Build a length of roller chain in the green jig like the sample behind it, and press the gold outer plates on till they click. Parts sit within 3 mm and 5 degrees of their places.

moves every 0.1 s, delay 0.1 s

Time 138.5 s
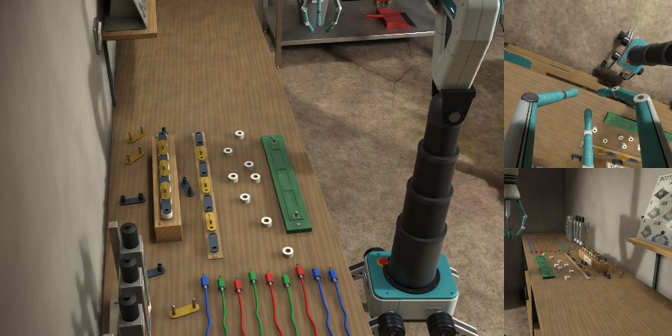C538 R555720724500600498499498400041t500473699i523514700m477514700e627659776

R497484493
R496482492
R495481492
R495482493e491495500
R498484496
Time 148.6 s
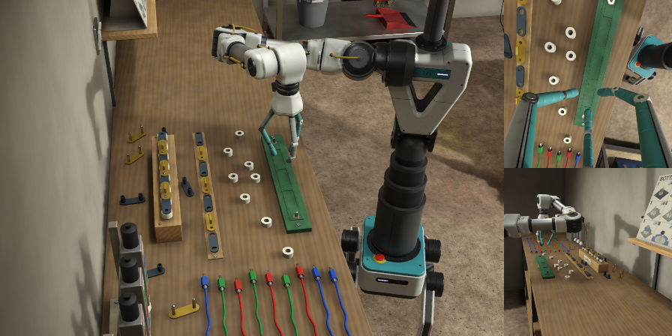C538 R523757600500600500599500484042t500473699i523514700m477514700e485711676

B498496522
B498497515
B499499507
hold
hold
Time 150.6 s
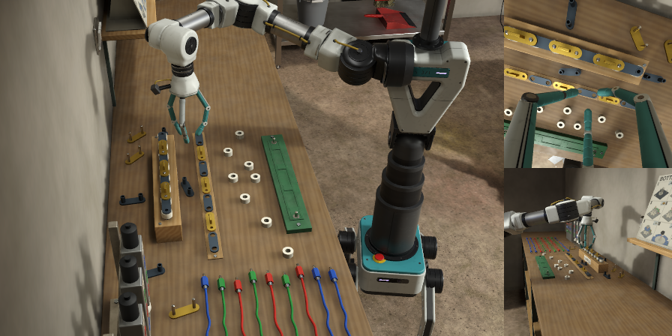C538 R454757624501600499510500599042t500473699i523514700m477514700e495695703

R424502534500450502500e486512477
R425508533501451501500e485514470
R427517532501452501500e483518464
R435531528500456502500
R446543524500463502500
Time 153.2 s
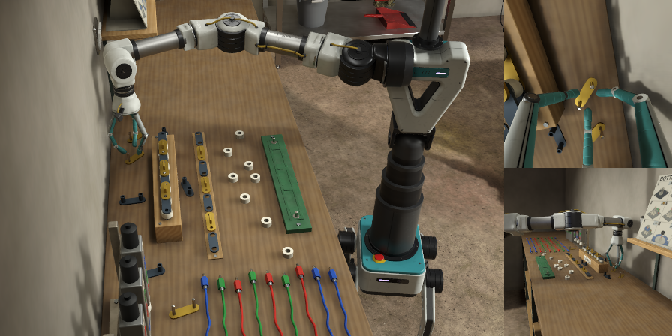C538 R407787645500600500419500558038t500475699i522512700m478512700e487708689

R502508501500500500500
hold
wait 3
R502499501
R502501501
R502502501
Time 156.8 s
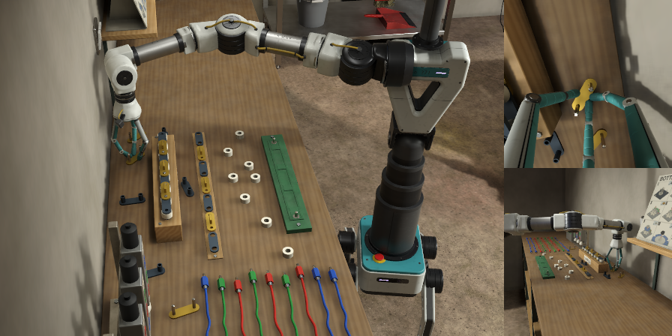C538 R407791646500600500419500558015t500476700i507505700m494506701e487709689

Rt500511497i487492495m511491494
R502499500t500510497i487491494m511491494
R502496500t500511497i486491494m513490494
R502489500t500512497i485490493m514490493
R502475500t500513496i484489492m515489492
R503459500500499500500t500514496i483489492m516488492
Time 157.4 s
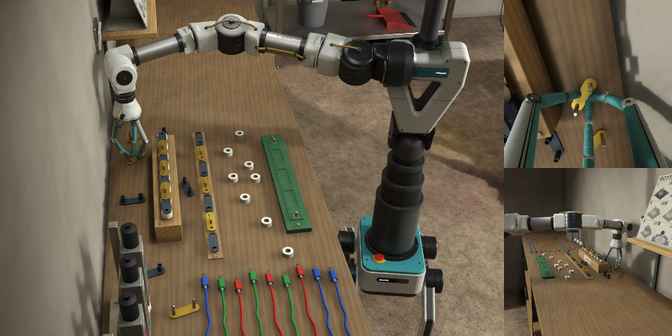C538 R407790645500600500419500558010t500479699i505504699m496504699e487709689

R506442499
R514434495500497500500
R530436488500495500500
R546445481500492500500e509484517
R560460474500489500500e511488523
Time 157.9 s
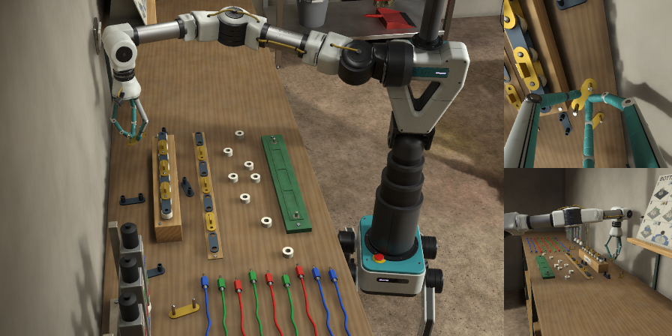C538 R409772644500600500418500557009t500479699i504504699m496504699e488702691

R567473471500488500500e511492523
R571485469500487499500e510495520
R574493469500487499500e508497516
R574500468500486499500e506500512
R574504468499486499500e503502507
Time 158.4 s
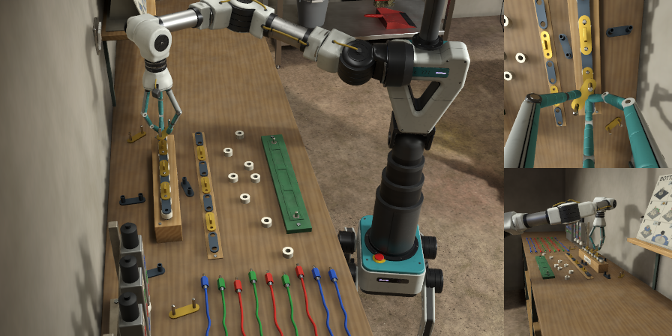C538 R434758633499600501410499543009t500479699i504504699m496504699e494697701

R574507468499486499500e501504504
R573510468499487498500
R573512468500487499500
R573514468500487499500
R572516469500487499500
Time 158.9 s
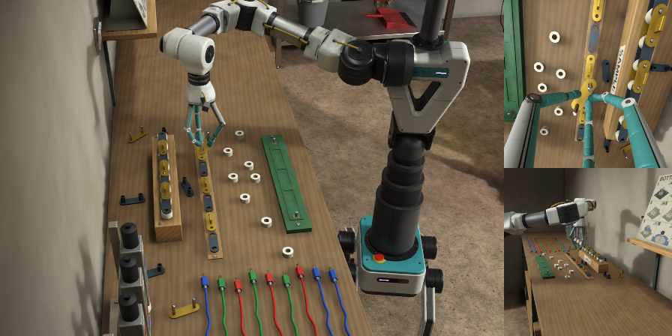C538 R467762618499600500403499523009t500479699i504504699m496504699e495697703

R572517469500487499500e487513479
R571519470500487499500
R571520469499487499500
R570522470500487499500
R570524470500487499500
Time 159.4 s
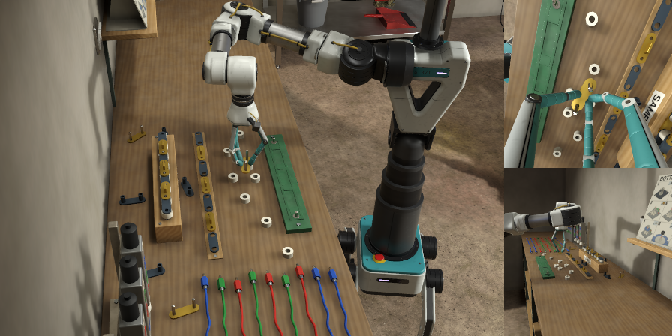C538 R493769606499600501400499506009t500479699i504504699m496504699e489702694

R567526471500487499500
R561528473499489499500
R547527480499491499500
R533524488
R518515494
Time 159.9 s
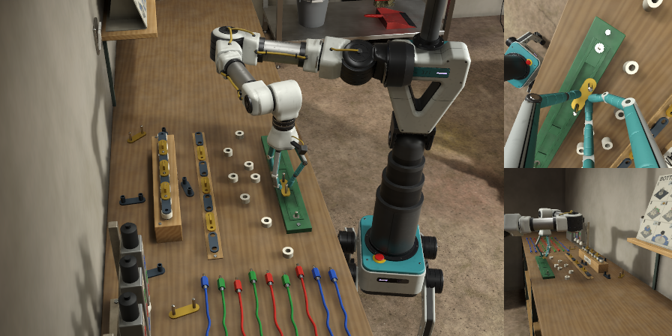C538 R522781593500600500401500487009t500479699i504504699m496504699e483712673

hold
R503501500500499500500
hold
hold
R501498501
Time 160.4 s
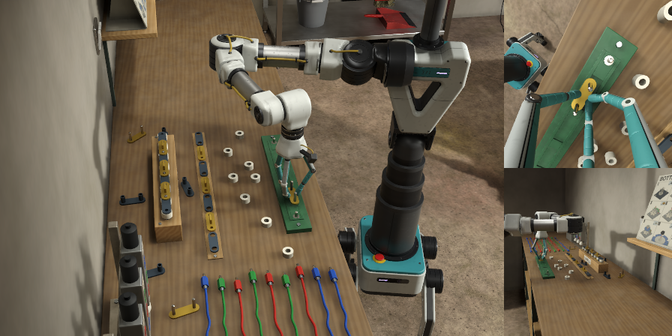C538 R526785592500600500401500484009t500479699i504504699m496504699e483715669

hold
hold
R500498502
hold
hold
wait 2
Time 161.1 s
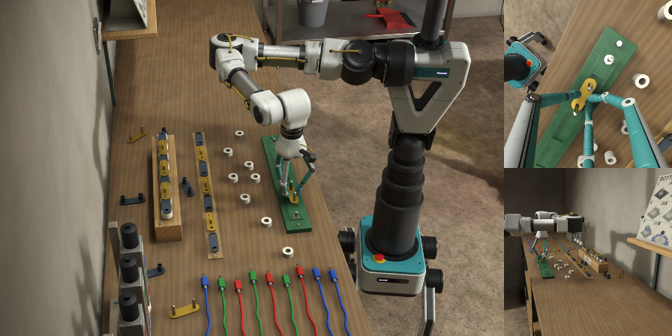C538 R526785592500600500401500484009t500479699i504504699m496504699e483714669

R501499500
R500499498500501500500
R498499496
R498499495
R498500497500501500500
R500501499
R501502500
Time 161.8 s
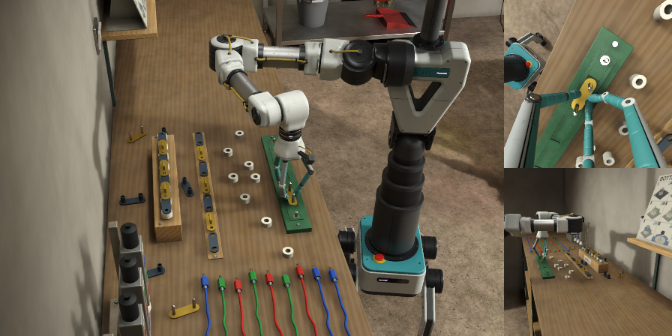C538 R525785591500600500401500485009t500479699i504504699m496504699e483715668

R501502500
hold
hold
R501499500
Rm516489492
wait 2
Rt500513496i486490493m514490493
Rt500506498i498497497m502497497
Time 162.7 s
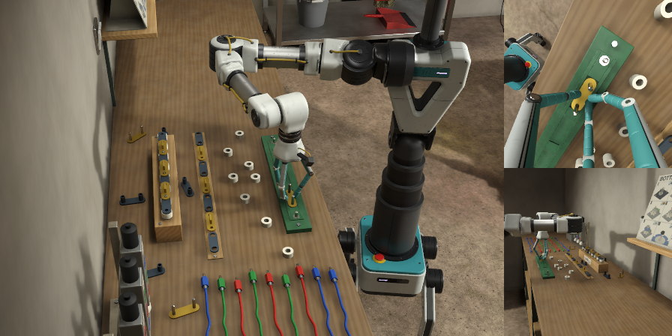C538 R525787590500600500401500485009t500479699i504504699m496504699e483715668

Rt500498500i513506500m487506500
Rt500494500i519509500m481509500
Rt500492501i520509501m481509501
Rt500495501i511506501
Rm496502500
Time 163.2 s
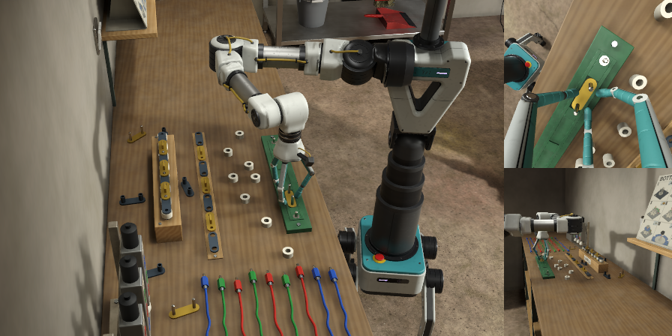C538 R525787590500600500401500485040t500473699i523513699m478513699e483715668

Ri500500501
R501497500i499499500m501500500
R501493500
R502484500
R502471501
R498458504500501500500
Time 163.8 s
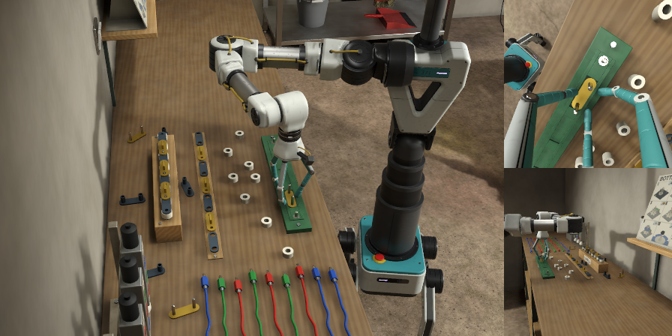C538 R525785590500600500401500485042t500472700i524514700m476514699e483715668

R490447509500502500500
R476447518500505500500
R460458530500508500500e509477550
R447472540500511500500e516471567
R439482546500513500500e522471572
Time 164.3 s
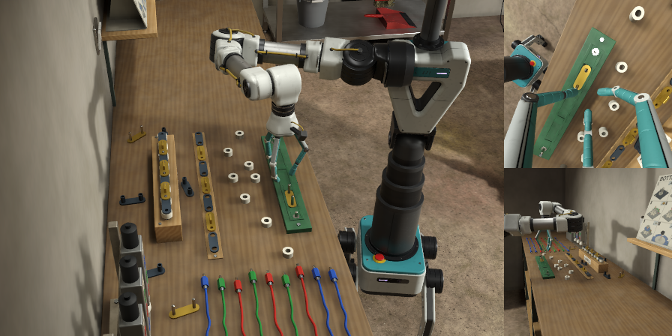C538 R518767594500600500401500490042t500472700i524513700m476514699e484710675

R436487547500514500500e525474568
R436489547500514501500e526479559
R436491547500513501500e525485550
R436492548500513501500
R435493548500513501500
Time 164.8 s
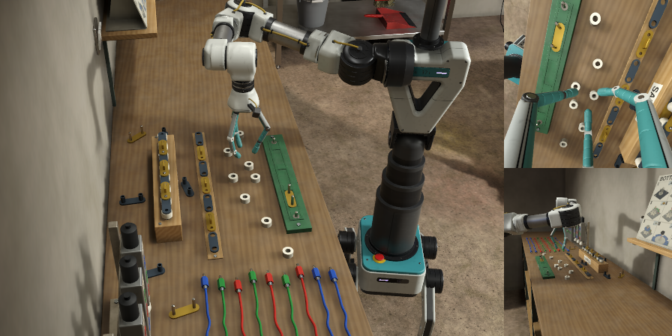C538 R492761613501600500400501509042t500472700i524513700m476514699e493700702

R435494548500514501500
R435495548500514501500
R436497547501514501500e510499515
R436498547501513501500
R436499547501513501500
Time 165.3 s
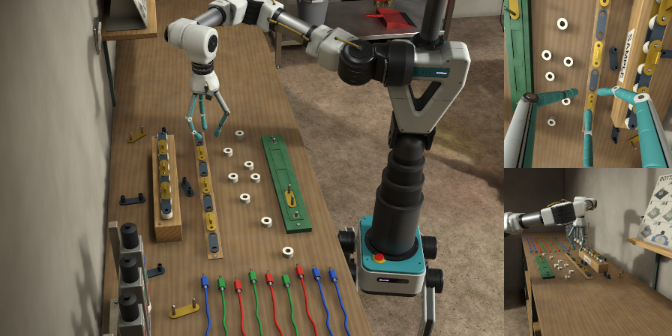C538 R464759633501600499404501528042t500472700i524513700m476514699e501697714

R435500548500513501500
R435502547500514501500
R436504547500514501500e491506489
R436507546500513501500e486509483
R437510546501513501500e484511478
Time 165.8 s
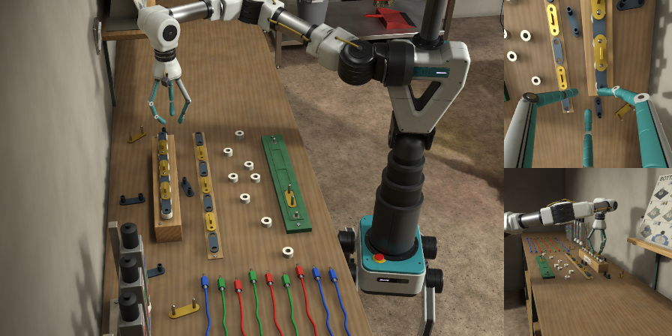C538 R439760650501600499410501545042t500472700i524513700m476514699e501697714

R437514547501513501500
R441521543501513501500
R448533538501511501500
R461541528501508502500
R478543517
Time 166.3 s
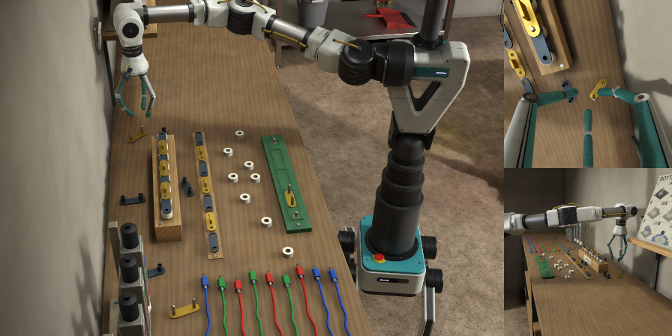C538 R412766669502600499421502561042t500472700i524513700m476514699e494702704

R492534507
R500520502
hold
hold
R502499499
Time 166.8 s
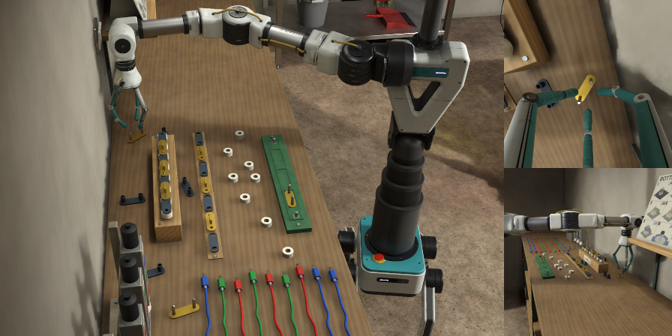C538 R404781675500600500424500565042t500472700i524513700m476514699e492707701

hold
Rt500502500i498499500m501499500
R502501498t500504499i495498499m504497499
R502504497t500502500i498499500m501499500
R502511497
R502518499
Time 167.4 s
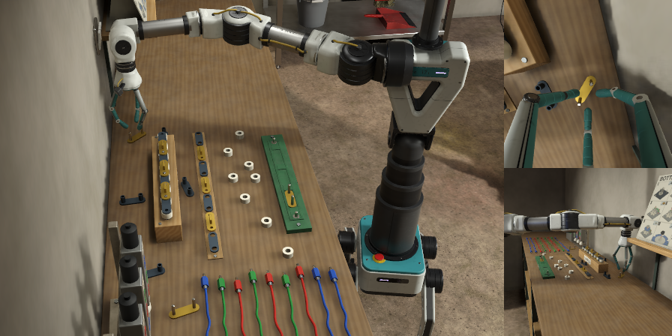C538 R404781674500600500424500565036t500475699i521512699m479512699e492707701

R502522500
R502521500
R502517500
R503512500
hold
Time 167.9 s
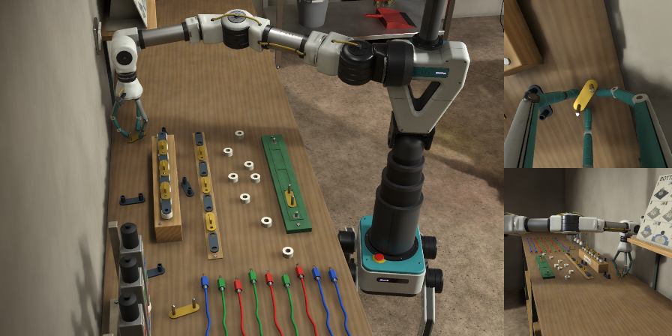C538 R404790674500600500424500565038t500474700i521512700m478513699e491710701

hold
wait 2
Rt500505500i496497500m504498500
hold
Rt500506500i496497500
Rt500501500i495498500m504498500
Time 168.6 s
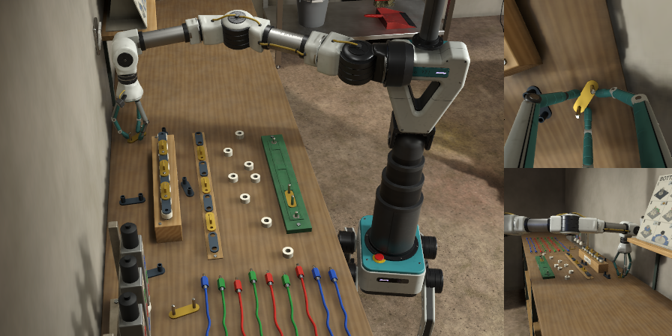C538 R404791674500600500424500565032t500478700i519511700m481511699e491711701

Ri495497500
Ri495497500m504497501
Ri495497499m504497500
Ri495497500m504497500
Ri495496500m505496500
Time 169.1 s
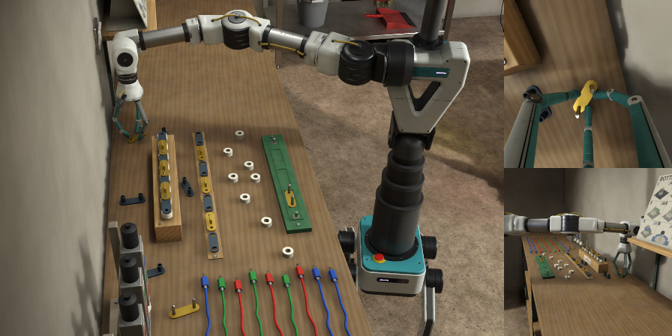C538 R404791674500600500424500565025t500478700i513509700m485510700e491711701

R502500500
Ri495496499m505496499
Ri494495499m506496499
Rm506496499
Ri495496499
Ri494495499m505495499
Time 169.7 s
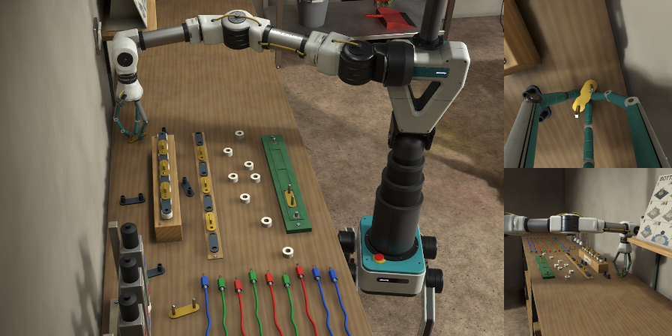C538 R404791674500600500424500565019t500477700i509507700m490508700e491711701

hold
Ri499497499m505495499
Ri500498499
Rm505495499
hold
Rt500506498i495495497m505494497
Rt500510497i491493496m509492495
R502499499
R502496499i491493496
R502487499t500508498i490493496m509492496
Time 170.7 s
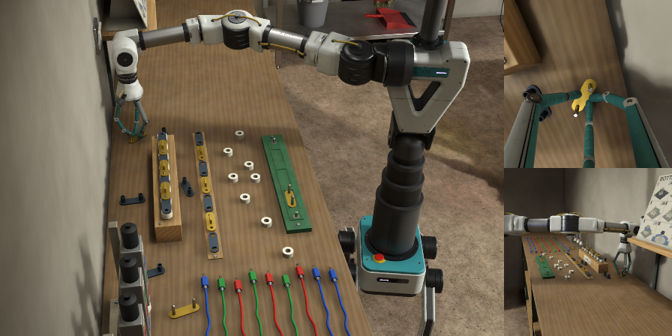C538 R404791674500600500424500565011t500480699i506505699m496505699e491711701

R502473500t500509497i489492495m510491495e496498492
R507456498500503500500t500511497i488491495m512491495
R517442492499509500500t500512497i487491494m513490494
R531438484500517500500t500513496i486490493m514490493
R546443474500525500500t500514496i485490493m515489492
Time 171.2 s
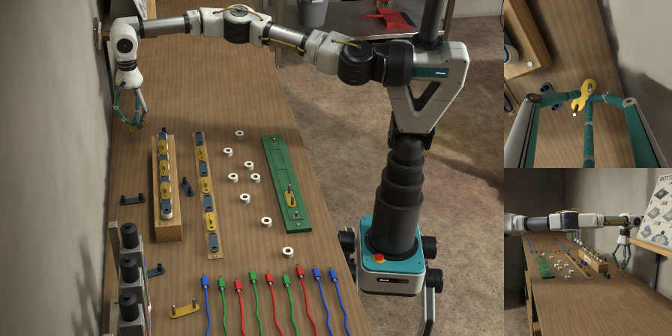C538 R406777672500600500427500569010t500479699i505504699m496504699e492707702

R557454467500532500500e518479524
R565465462499536500500e518485524
R569474460499539499500e516489521
R571481459499540499500e514490517
R572487459500541499500e511490512
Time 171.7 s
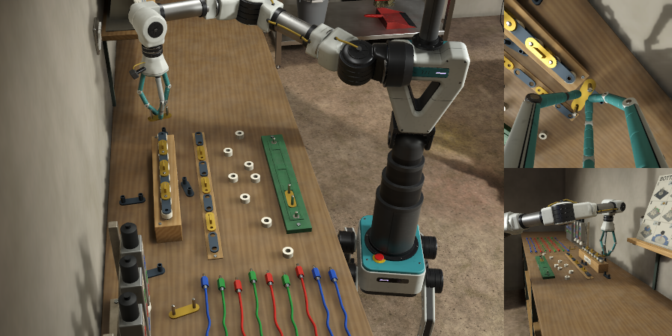C538 R428761660499600500461500592010t500479699i505504699m496504699e501697714

R572492458500542499500
R572497458499542499500
R572501458499542499500
R571507459499541499500e500493496
R568515461499539499500e497495493
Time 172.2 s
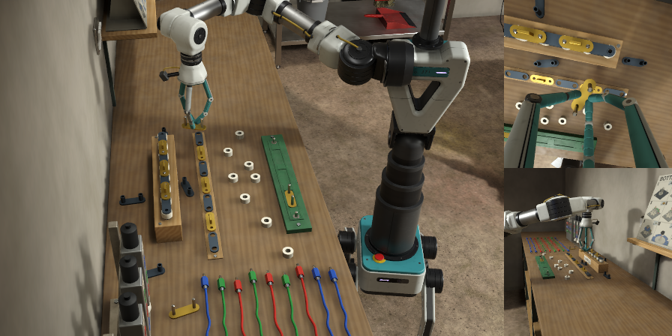C538 R460759641499600500525500597009t500479699i505504699m496504699e506691719

R558523467499533499500e494499491
R539529478499523499500
R521527489499513499500
R509517496
R504507499
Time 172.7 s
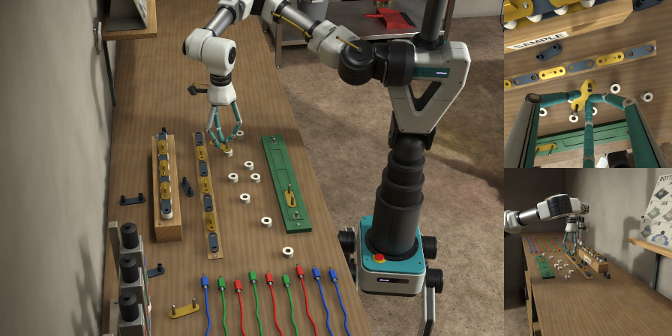C538 R478769630499600500558500581009t500479699i505504699m496504699e505689716

hold
hold
hold
B501501498
B505505493
B512510484
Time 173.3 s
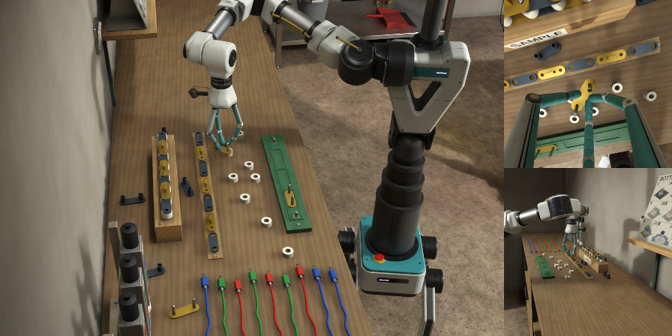C538 R479770630500600500559500581009t500479699i505504699m496504699e505690716

B520517475
B527522466
B533527459
B539531451
B545535445
